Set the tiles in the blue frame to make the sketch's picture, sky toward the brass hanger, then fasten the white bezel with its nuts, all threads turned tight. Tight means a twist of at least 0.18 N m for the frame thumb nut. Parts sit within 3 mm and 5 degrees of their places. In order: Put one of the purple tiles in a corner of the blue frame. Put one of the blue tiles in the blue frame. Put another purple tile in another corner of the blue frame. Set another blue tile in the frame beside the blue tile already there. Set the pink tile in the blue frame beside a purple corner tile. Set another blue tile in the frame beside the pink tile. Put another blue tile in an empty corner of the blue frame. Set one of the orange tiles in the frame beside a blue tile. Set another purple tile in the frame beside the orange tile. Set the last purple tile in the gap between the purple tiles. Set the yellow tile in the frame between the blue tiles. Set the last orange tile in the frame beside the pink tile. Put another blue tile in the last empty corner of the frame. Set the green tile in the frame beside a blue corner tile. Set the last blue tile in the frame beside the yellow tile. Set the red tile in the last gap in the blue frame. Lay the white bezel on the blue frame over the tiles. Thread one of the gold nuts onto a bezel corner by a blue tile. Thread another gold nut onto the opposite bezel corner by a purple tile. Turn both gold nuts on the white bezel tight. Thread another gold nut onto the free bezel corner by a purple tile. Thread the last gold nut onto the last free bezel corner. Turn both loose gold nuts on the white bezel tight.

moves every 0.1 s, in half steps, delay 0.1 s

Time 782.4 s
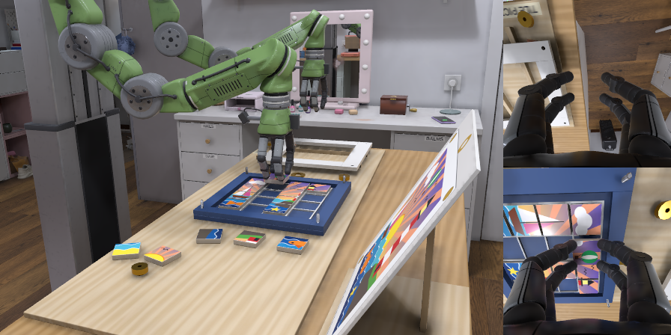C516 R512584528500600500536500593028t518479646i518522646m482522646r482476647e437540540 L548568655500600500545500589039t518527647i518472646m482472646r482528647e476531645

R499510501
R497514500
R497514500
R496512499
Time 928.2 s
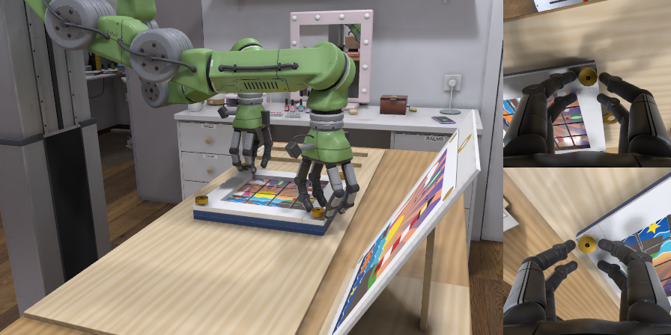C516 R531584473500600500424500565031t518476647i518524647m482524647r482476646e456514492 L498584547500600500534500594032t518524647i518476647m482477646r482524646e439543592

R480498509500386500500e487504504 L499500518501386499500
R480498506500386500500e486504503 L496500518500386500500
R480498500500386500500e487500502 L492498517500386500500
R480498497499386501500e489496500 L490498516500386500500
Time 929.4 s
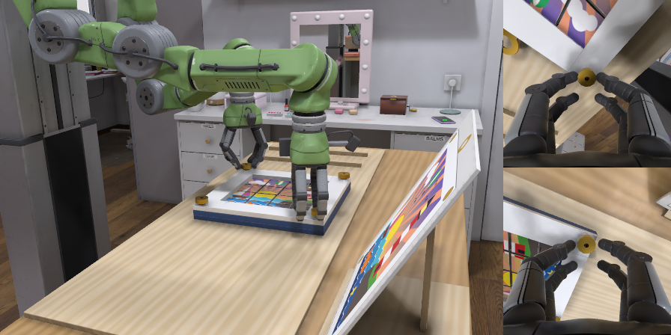C516 R524584469500600500519500402030t518477647i518523647m482523647r482477646e450511491 L492584552500600500405500468024t518520647i518480647m482481646r482517646e434548595

R500500494500456500500t500505500i500494500m500495500 Lt500499499m500505500r500497500
R499498499500482500500t500500499i500494500m500495500r500505500 Lt500495498i500508497m500505498r500495498
Ri500499499m500495500r500505500 Lt500486495i500521492m500516493r500483493
Rt500505498i500493497m500495498r500505498 L499500501t500478491i500532485m500526487r500473486
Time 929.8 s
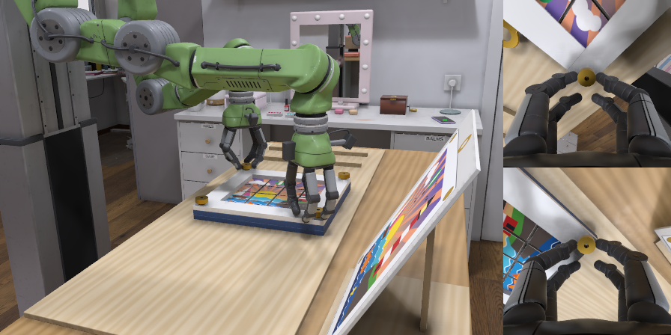C516 R524584468500600500538500408024t518479647i518519648m482517647r482483647e451510490 L492584552500600500406500466022t518518646i518480647m482488644r482511644e433548596

Rt500516495i500480492m500483493r500516493 Lt500476489i500536482m500526486r500473485
R496498504499514499500t500524491i500469485m500473486r500526486 L500498503500514500500t500483492i500527488m500512494r500488494
R496498507499540499500t500525489i500466482m500473485r500526486 L504498504500540500500t500490496i500517494m500502499r500498499
R494498511500570500500t500525489i500465482m500480488 L509500503500570500500t500492497i500514495m500500501r500500501
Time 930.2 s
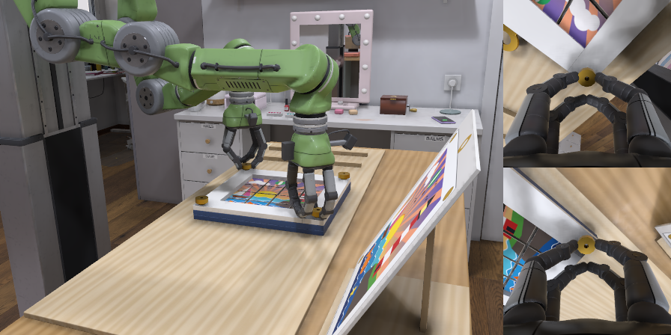C516 R524585469500600500526500403019t518482646i518517646m482505642r482494641e450511491 L493585553500600500402500479020t518517646i518481647m482494642r482505642e434548595

R496498516500594500500t500522491i500469485m500484491r500516492 L513500501500594500500
R500498517500608500500t500518493i500474488m500488494r500511495 L514500500500610500500t500489496i500517494m500503499r500496499
R503498517500612500500t500520491i500471486m500486492r500514493 L513500496500614500500t500487495i500519492m500507496r500493496
R507498515500614500500t501522491i500469485m500484491r500516492 L511500491500614500500t500485494i500522491m500509495r500491495
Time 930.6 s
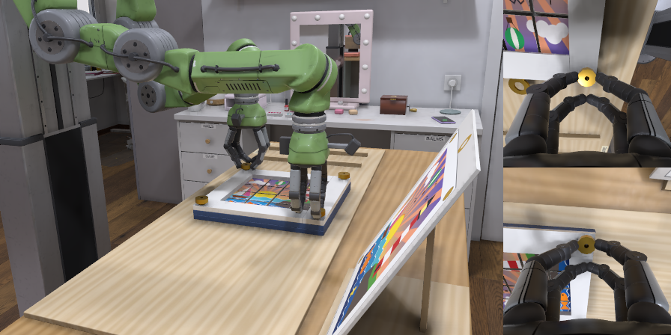C516 R524585472500600500453500412019t518482646i518517646m482505642r482494642e450514492 L496585552500600500414500552020t518517646i518481647m482493643r482506643e436546594

R509498514500614500500t501522490i500468484m500483490r500517491 L511498489500614500500t500484494i500524490m500510495r500490495
R511498511499614499500i500469484 L508498486500616500500t500483493i500526488m500512494r500488494
R513498507499614499500t500521491i500469485m500484491r500516492 L504500484500614500500t500482492i500527487m500513493r500487493
R514498505501614499500 L501500484500614500500i500527488m500512494r500488493
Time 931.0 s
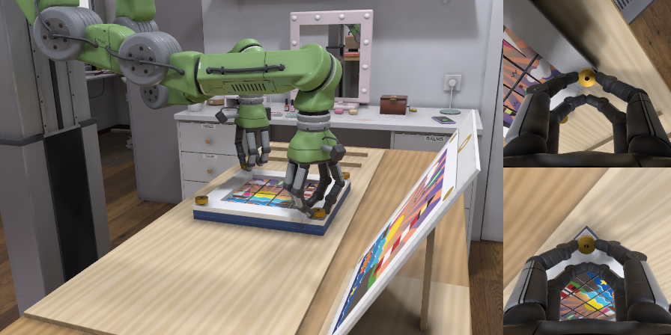C516 R527585474500600500403500475019t518482646i518517646m482505642r482495642e452516493 L498585549500600501481499598020t519517646i518482646m482494642r482505642e438543593

R516498501501614499500i500470486m500485492r500515492 L497498483500614500500i500526488
R514498497500614500500 L494498483499614499500
R514498494500614500500 L491498486497616500500
R511498491499612499500t501519492i500471487m500486493r500514493 L487498487499614501500
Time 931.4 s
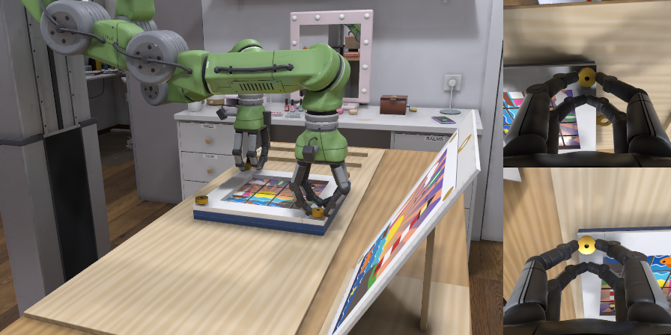C516 R531585474500600500416500555019t518482646i518518647m482505642r482495642e456514492 L497585546500600500560500580019t519517646i518482646m482494642r482505642e438541592

R508498489499614499500r500513493 L484500490500614500500i500527487m500513493r500487493
R505498486500614500500i500472487 L483500492500614500500
R503498486501614499500m500487493e510492493 L482498496500614500500e489480506
R498498484500614500500t500518492r500512494 L480498500500614500500
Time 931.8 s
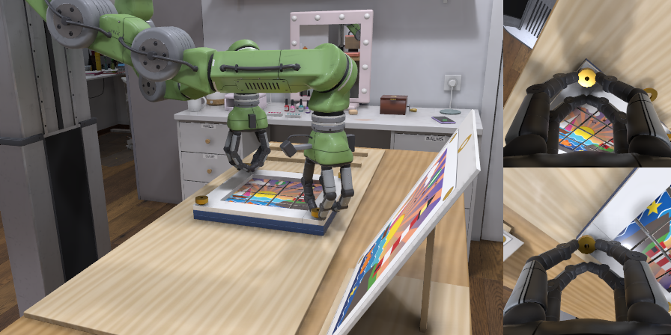C516 R533585471500600500484500599019t519482646i518518647m482505642r482495642e458513491 L494585544500600501600500509019t519517646i518482646m482494642r482505642e436537592

R496498485500614500500 L480500503499616499500
R493498485499614499500 L482500507499616501500
R489498486499614499500 L485498510499614501500
R487498487500614500500 L487498513500614500500
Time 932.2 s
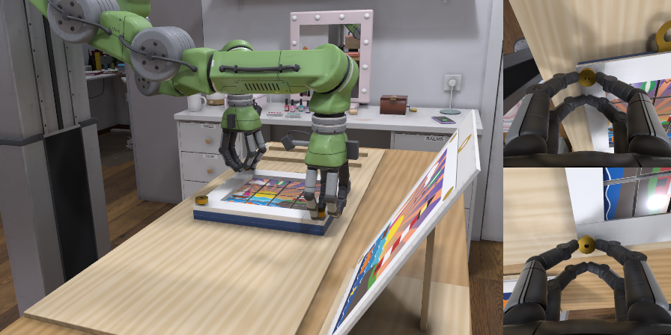C516 R532585467500600500562500578019t518482646i518518647m482505642r482494642e458514489 L491585545500600500573500431019t519517646i518482646m482494642r482505642e433534595

R484498490500612500500 L489500514500614500500
R483498495500612500500 L492500517500614500500
R482498496500614500500 L496498518500614500500
R480500500500614500500 L499500518500614500500t500481492i501528487
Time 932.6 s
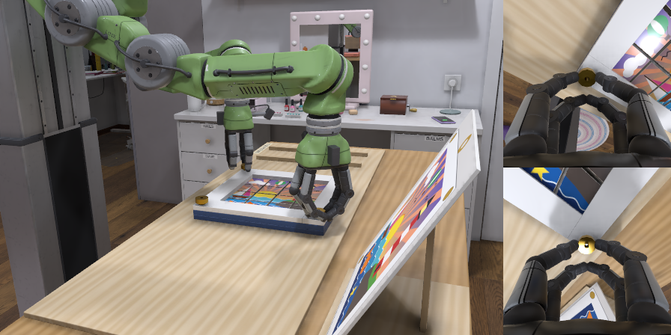C516 R529585466500600500600500507019t518482646i518518647m482505642r482494642e455517489 L489585548500600500498500400019t519517646i518482646m482494642r482505642e430531597

R480498503499614499500 L502500518500616500500i501528487
R483498506499600499500t500509497i500485495m500493497r500506497 L504500515500600500500t500490497i501515495m500507497r500493497
R489500506500574500500t500499500i500499500m500499500r500501500 L504500510500574500500t499500500i500501500m500501500r500499500
R494498503500532500500i500501500m500501500r500499500 L500498506500532500500t500501500i500499500m500499500r500501500
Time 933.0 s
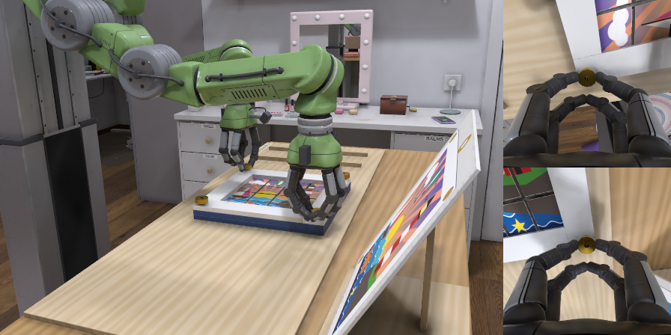C516 R526585467500600500580500441021t518481647i518518647m482506643r482494642e452522490 L490585551500600500433500425021t519518647i518481647m482493642r482505642e429528598

R499498499500484500500t500499500i500502500m500502500r500499500 L497498500500484500500t500501500i500499500m500499500r500501500
R504496496500440500500t500499500i500502500m500502500r500498500 L494496494500440500500t500502499i500499499m500498499r500502499
R510496496500408500500t500498500i500502500m500502500r500498500 L493496487500408500500t500502500i500498500m500498500r500502500
R516496498500390500500t500495500i500504500m500511502r500490502 L493498485500390500500t500505500i500495500m500490502r500511502
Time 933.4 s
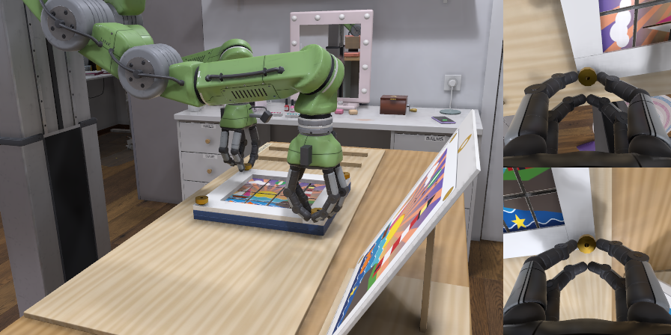C516 R527584466500600500596500472026t518479647i518521647m482508643r482492643e453520489 L490584550500600500463500407026t519521646i518479646m482491642r482507642e430530598

R517498500500384500500t500496500i500504499m500513503r500488503 L494498483500384500500t500504500m500488503r500513503
R516498504500384500500t500499500i500502499m500512503r500488503 L500498483500384500500t500502500i500498500m500488503r500513503
R513498510500384500500m500508502r500492502 L504498484500384500500m500492502r500508502
R511496511500384500500r500495501 L507500484500384500500r500505502
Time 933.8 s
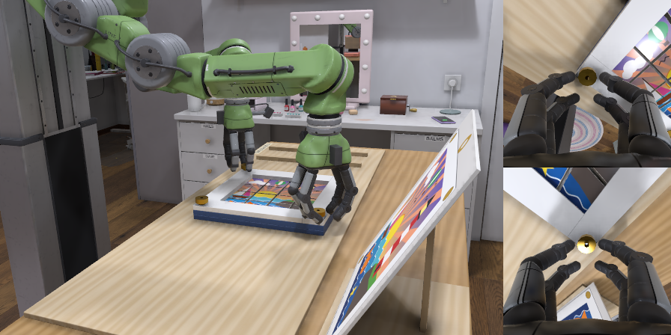C516 R531584466500600500584500553032t518476647i518524646m482521646r482479646e457515489 L490584546500600500545500411033t519524647i518475647m482479645r482521645e432533596

R509498514500386500500 L510498487501384499500m500498501
R507496515500386500500 L513498490500384500500m500499501
R503498517499384499500m500501500 L515498493500384500500r500501500
R499498518499384499500 L516500498500384500500
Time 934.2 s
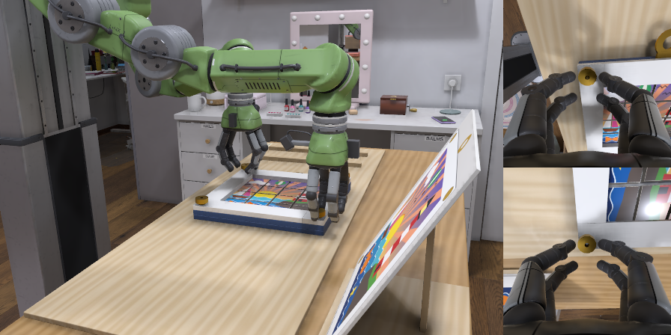C516 R533584469500600500516500599031t518476647i518524646m482523646r482477646e458513490 L493584544500600500597500475032t519524647i518476647m482477647r482523647e435537593

R495498520500384500500 L516500501500384500500
R493498518500384500500 L516498504500384500500
R489498517499386501500 L514498508500384500500
R483498514499386501500 L513498513501384499500
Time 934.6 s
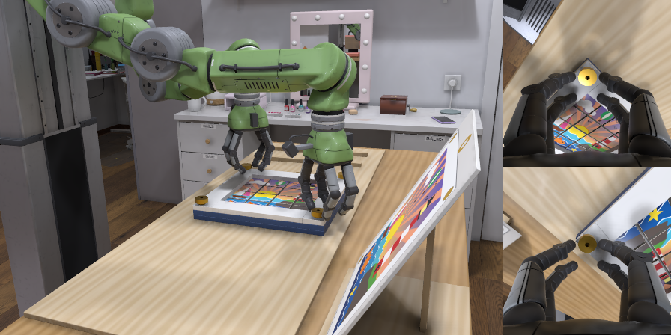C516 R532584473500600500437500578031t518476647i518524646m482524646r482477646e457514492 L496584544500600500582500557032t519524647i518476647m482477647r482524647e438540592

R483498512500384500500 L510500515501384499500
R480500509500384500500 L506500517500384500500
R479498505500384500500 L503498517500384500500
R480498500500384500500 L500498517500384500500
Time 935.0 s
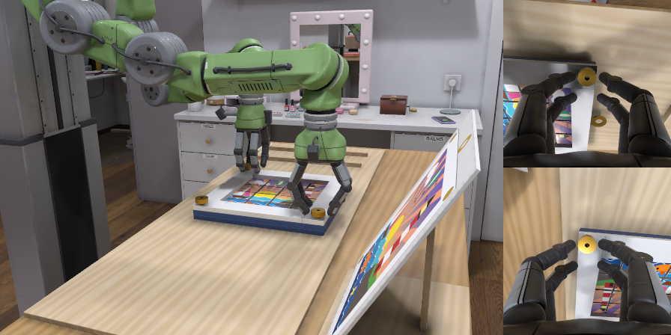C516 R528584475500600500400500504031t518476647i518524646m482524646r482477646e453516493 L498584548500600500512500599032t519524647i518476647m482477647r482524647e438542592

R480498497500384500500 L496498518500384500500
R482498493500384500500 L492500517500384500500
R483498489500384500500 L489500517501384499500
R487498487499384501500e497476494 L485500513500384500500e496510504
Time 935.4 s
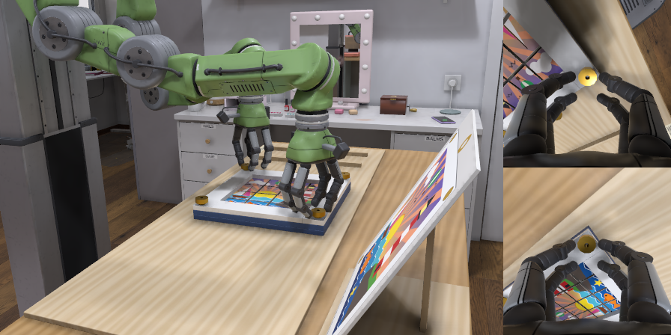C516 R525584473501600500431500428031t518476647i518524646m482524646r482477646e450517493 L497584551500600500433500574032t519524647i518476647m482477647r482524647e437545594

R489500486499384501500e503480497 L483498509500384500500e492506506
R493498485500384500500e503480491 L482498507500384500500
R494502483500386500500e506478489 L479502505500384500500
R498500484500400500500t500506500i500495500m500495500r500504500e510478490 L483502500500400500500t500495500i500505500m500505500r500495500
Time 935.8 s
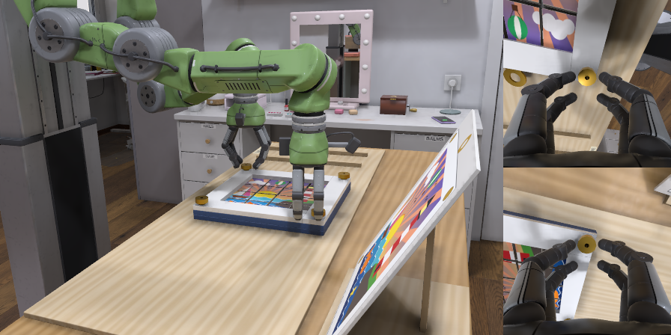C516 R524585470500600500508500400031t518476647i518524646m482524646r482477646e450512491 L494584553500600500400500498032t519524647i518476647m482477647r482524647e434548595

R500500489500426500500i500490500 L487502499500426500500e497504500
R501498493500456500500i500496500 L493500499500456500500t500495500i500505500m500505500r500495500
R500498497500480500500t500500499i500501500m500495500r500504500 L496500501500482500500i500505500m500505500r500495500
Rm500495500r500504500 L499500501500496500500t500500499i500501500m500505500r500495500
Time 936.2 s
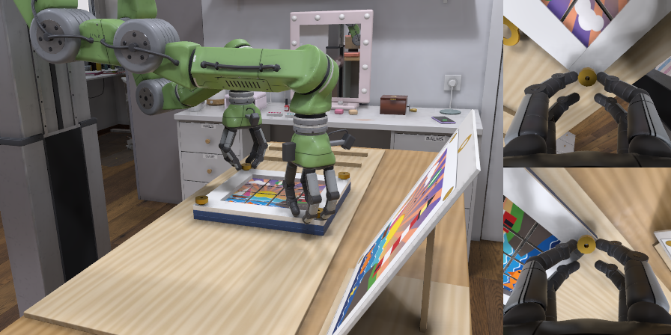C516 R524585468500600500544500410024t518480647i518520647m482519646r482481646e451509490 L492585552500600500407500462024t519520647i518480647m482482647r482518647e433548596

Lt500495498i500507498m500507498r500494498
Rt500502500i500498500m500499500r500500501 Lt500485494i500520492m500518492r500483492
R497498503500516500500t500511497i500484495m500487495r500512495 L500500500500514500500t500477490i500531484m500527484r500473485
R496498507500542500500t500520492i500472488m500476487r500524488 L504498501500540500500t500476489i500533483m500525485r500475486
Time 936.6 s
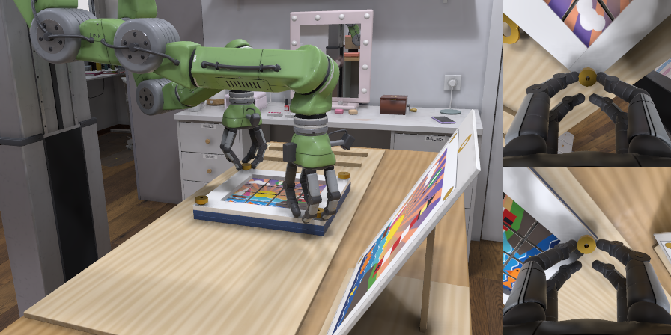C516 R524585468500600500541500409023t518480647i518519646m482513646r482485646e451510490 L492585552500600500406500465020t519518646i518482646m482495642r482506642e434548596

R494498511500570500500t500524489i500467483m500470483r500530483 L509498503500570500500t500476489i500533483m500520489
R496498516499594499500m500480488r500521489 L513498501500596500500t500482493i500525489m500512495r500488495
R499498518499610499500t500524489i500468484m500480489r500521489 L516498498500612500500t500481493i500527488m500514494r500486494
R503498520500614500500 L515498496500616500500t500479491i500530485m500517491r500483491
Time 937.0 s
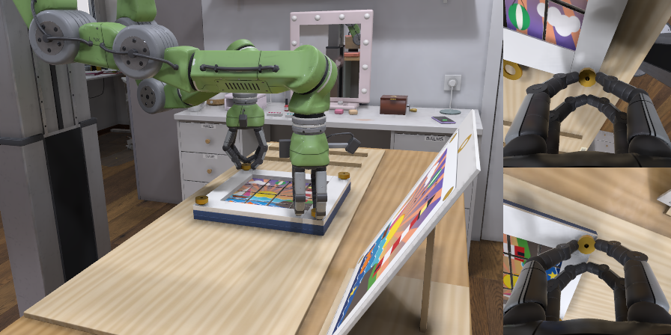C516 R524585471500600500479500402019t518482646i518517646m482504642r482494642e450513492 L495585553500600500404500528020t519518646i518482646m482495642r482506642e435546595

R506498517501616499500 L514498491500616500500t500476489i500533483m500520488r500480489
R510498515501616499500 L513498487499616499500t500478490i500531485m500518490r500482490
R511498511500614500500t500522490r500519489 L508498486499616499500t500479491i500530486m500516491r500483491
R514498508500614500500 L505498483500614500500t500480491i500528487m500515492r500485492
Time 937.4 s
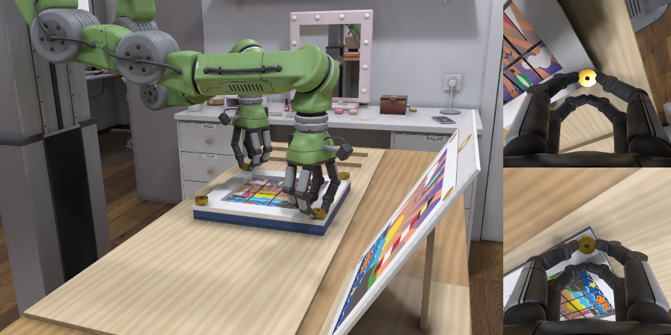C516 R526585474500600500413500451019t518482646i518518646m482505642r482494642e451515493 L498585550500600500458500591020t519517646i518482646m482495642r482506642e437544593

R514498505500616500500i500469485m500481490r500518490 L501498482500614500500
R516498501499616499500 L498498482500616500500t499481492i500527488m500514493r500486493
R516498498499614499500t500521491i500470486m500482490 L494498483500616500500m500513493r500487493
R514498494501614499500r500517491 L490498485499616501500i500526488
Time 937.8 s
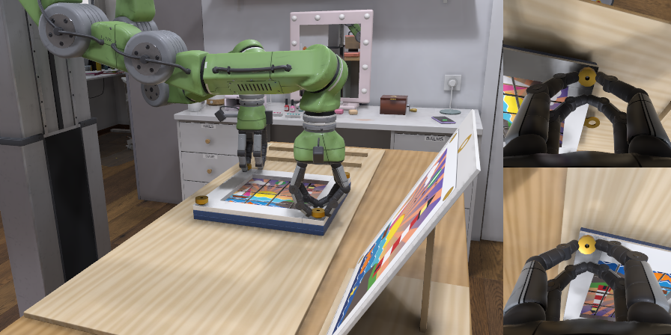C516 R530585474500600499405500532019t518483646i518518646m482505642r482494642e455515493 L498585546500600501540499592020t518518646i518482646m482495642r482506642e438541592

R513498490501614499500t500520491i500471486 L486498486499614501500t500482492
R511498489500616500500m500483490 L484500487499614499500
R508498486499616499500 L483500492499616499500
R504498484499614499500 L480498495500616500500
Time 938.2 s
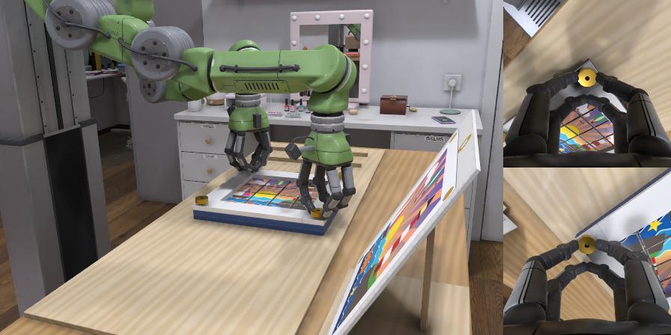C516 R532585472500600500461500592019t518482646i518518646m482505642r482494642e458513491 L495585544500600500595500531020t519518646i518482646m482495642r482506642e437539592

R500498483500614500500 L480498500500614500500
R497498483500616500500 L480500503499614501500
R494498483499616499500 L482500507500616500500
R490498485499614499500 L482498510500616500500
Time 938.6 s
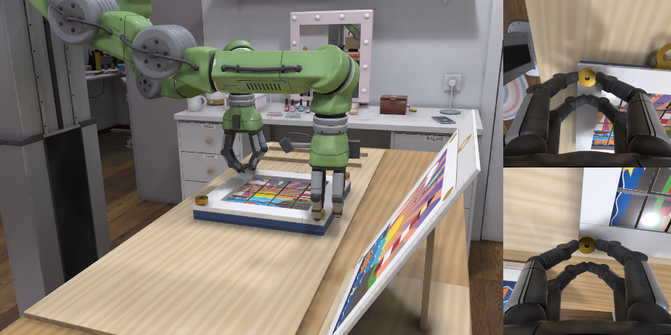C516 R532585468500600500543500591019t518482646i518518646m482505642r482494642e459513489 L491585544500600500586500449020t519517646i518482646m482495642r482506642e434536594

R487498487500614497500 L485500513500616500500
R484498490501616499500 L489500517500616500500
R482498493500616500500e494510497 L492498517500616500500e489476511
R482498496500614500500e487518499 L496500518501614501500
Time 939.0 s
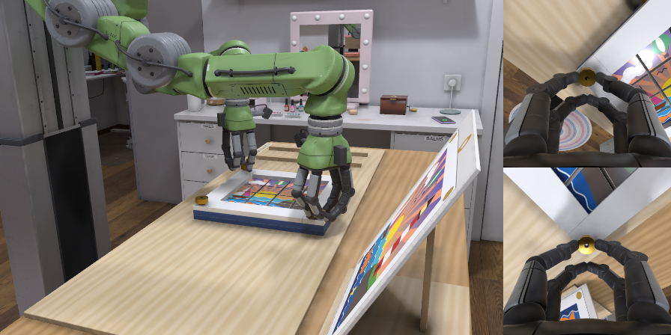C516 R530585466500600500596500529019t518482646i518518646m482505642r482494642e456516489 L489585547500600500519500402020t519517646i518482646m482495642r482506642e431533597

R480498500500614500500e483524503 L500500520500616500500
R480498503500616500500e484524502 L503500520500616500500
R483498506500602500500t500510496i500485494m500491496r500509496e489516503 L504500515500600500500t500491497i500514495m500507497r500493497
R489498506500574500500t500499500i500499500m500499500r500501500e492510503 L504500510500574500500t500499500i500500501m500501500r500499500
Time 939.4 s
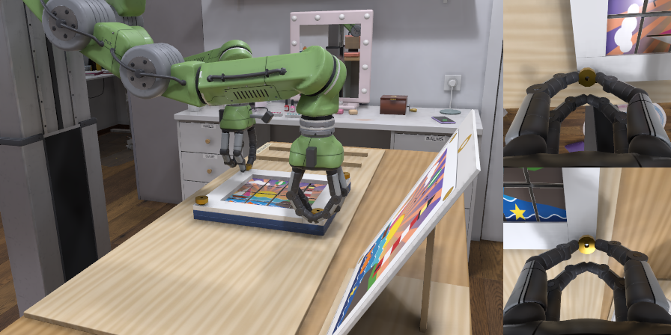C516 R526585466500600500587500451020t518482646i518518646m482505642r482494643e452522489 L490585551500600500442500418020t519518646i518482646m482495643r482506642e429529598

R494498503500532500500i500501500m500501500r500499500e499502501 L501498504500532500500t500501500i500499500m500499500r500501500
R500496500500484500500t500499500i500502500m500501500r500499500 L497496500500484500500t500501500i500499500m500499500r500501500
R506496497500440500500t500499500i500502500m500502500r500498500 L493496493500440500500t500502499i500499499m500498499r500502499
R510496496500408500500t500498500i500502500m500502500r500498500 L493496487501408499500t500502500i500498500m500498500r500502500
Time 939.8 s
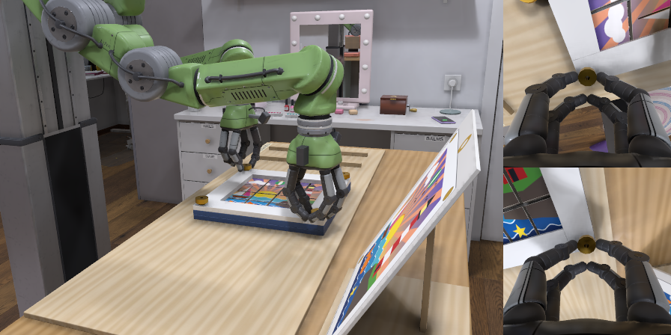C516 R526585466500600500589500455024t518479646i518520646m482507643r482492643e452521489 L490585551500600500446500416024t519520647i518480647m482493643r482508643e429529598

R514496497500390500500t500495500i500504500m500512502r500490502 L494496483501390499500t500505500i500495500m500489502r500510502
R516498501500384500500t500496500i500503500m500513502r500488502 L496498482500386500500t500504500i500496500m500487503r500512503
R516498504500384500500t500499500m500513502r500488502 L500500483500384500500t500502500i500498500m500487503r500512503
R514498508500384500500m500508502r500492502 L503500483500384500500r500508502
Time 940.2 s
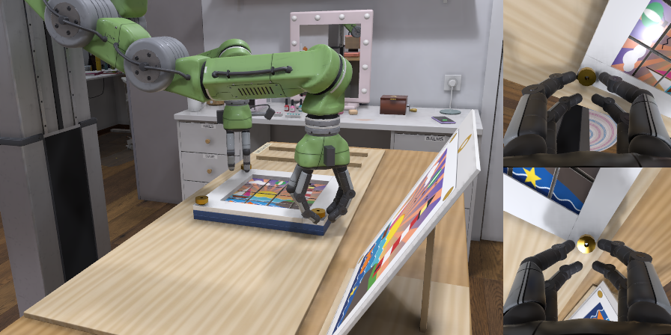C516 R530585466500600500594500535032t518475647i518523646m482519645r482481645e456516488 L489585547500600500525501403033t519524646i518476647m482481645r482519645e431533597

R511498511499384499500 L505498486499384499500m500495501
R509496514499384499500 L508498489499384499500r500503501
R506498517500384500500m500501500r500499500 L511498491500386500500
R504496518500384500500m500501500r500499500 L515498493500386500500
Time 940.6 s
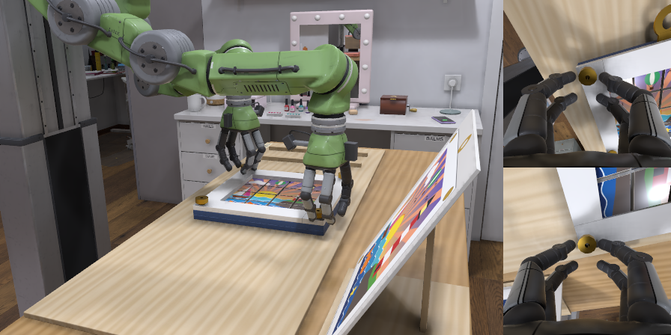C516 R533585468500600500535500594031t518476647i518524646m482523647r482477646e458514489 L491584544500600500589500454032t519524646i518476647m482477646r482523647e434536594

R500498520500384500500 L517500497500384500500
R495500520500384500500e499494510 L518498501500384500500
R492498517500384500500e494496509 L516498504500384500500
R487498516500384500500 L513498507500384500500
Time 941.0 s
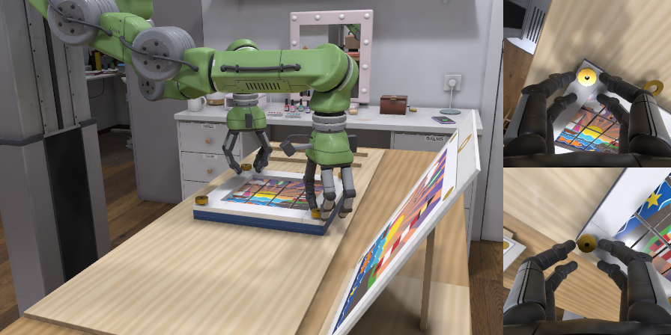C516 R533585472500600500453500588031t518476647i518524646m482523646r482477646e458513491 L496584544500600500593500537032t519524646i518476647m482477646r482524647e437538592

R483498514500384500500 L511500511500384500500
R482496513500384500500 L510498515500386500500
R480498509500384500500 L506498517501386499500
R480498503499384499500 L503498517501384499500
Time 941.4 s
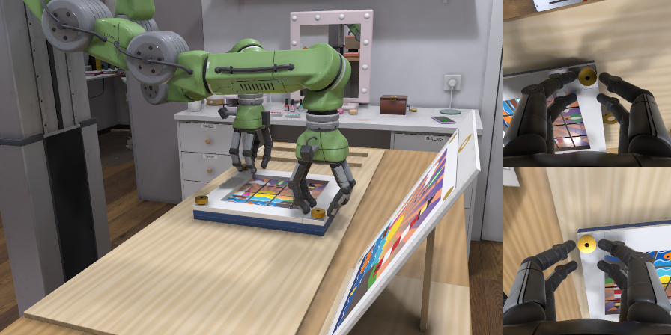C516 R529585475500600500403500523031t518476647i518524646m482523646r482477646e454516493 L498584547500600500534500594032t519524646i518476647m482477646r482524647e438541592

R480498500500384500500 L500500517500384500500
R480498497499384501500 L497500517500386500500
R482500493499384501500 L493500518500386500500
R483500489500384500500 L490498516500384500500
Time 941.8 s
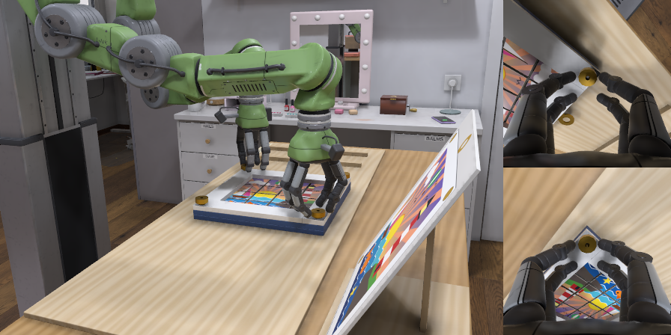C516 R526585474500600500419500442031t518476647i518524646m482523646r482477646e451517493 L498585550500600500452500588032t519524646i518476647m482477646r482524647e437544593

R486498486500384500500 L486498514500384500500
R490498485500384500500 L482500510500384500500
R493498485500384500500 L485502507500400500500t500495500i500505500m500504500r500495500
R497500483500384500500 L487502504500426500500t500490500
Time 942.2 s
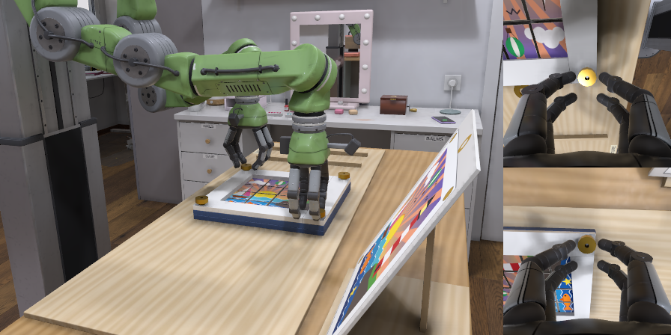C516 R524585471500600500490500401031t518476647i518524646m482523646r482477646e449515492 L495585553500600500403500526031t519523646i518477647m482477646r482523647e435547595

R498502484499398501500t500505500i500495500m500495500r500505500 L492502503500456500500t500495500i500505500m500504500r500495500
R500500489500424500500 L496500501500482500500t500501500i500502500m500504500r500495500
R500498494500456500500t500505500 Li500501500m500504501r500495500
R500498497500482500500t500505500i500495500m500495500r500505500 Lm500504501
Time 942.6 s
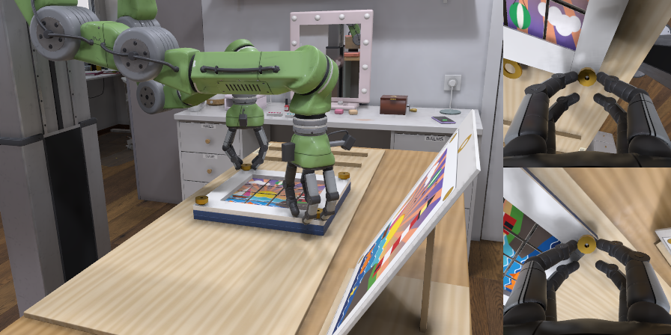C516 R524585468500600500545500411023t518480647i518520647m482519646r482481646e450513490 L494585553500600500400500506026t519521647i518479647m482482647r482517647e434547595

Rt501500500i500500501m500495500r500505500 Lt500495499i500507498m500505499r500495498
Rt500504498i500495498m500495498r500505498 Lt500485495i500521492m500517492r500483492
Rt500514494i500482492m500484493r500516493 Lt500477490i500532485m500527485r500472485
Rt500522490i500470485m500474486r500526486 Lt500476488i500535482m500527484r500473484
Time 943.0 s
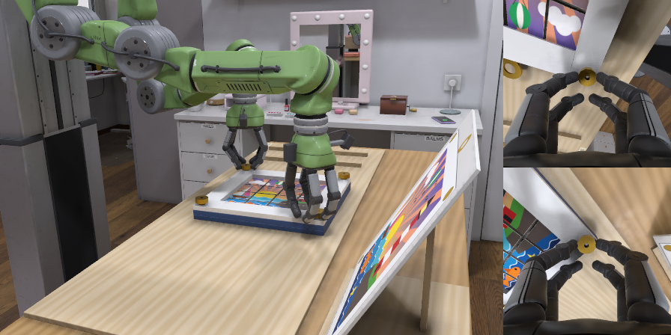C516 R524585468500600500547500412020t518481646i518518646m482512644r482488644e451513490 L494585553500600500400500506021t519518646i518482646m482494642r482505642e434547595

R497498503500504500500t500524488i500468483m500474485r500526485 L499498499500504500500m500520489r500480489
R496498504500522500500t500525488i500468483m500480489r500520489 L501498499500522500500t500477489i500533483
R494498509500548500500t500524489r500519490 L507498498500548500500t500478490
R496498513499578499500 L510498496500578500500
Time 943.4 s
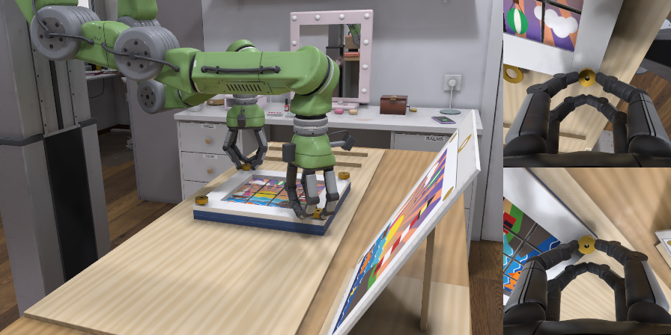C516 R524585469500600500531500405018t518483646i518517646m482505641r482495641e450513491 L495585553500600500403500523020t518518646i518482646m482494642r482504642e435547595

R497498517499602499500i500467483 L513498493500600500500
R499498518501612499500 L511498489500610500500i500532484m500519490r500482490
R503498517501614499500 L510498487500614500500
R507498515500614500500t500523490i500468484m500482490 L507498484500614500500
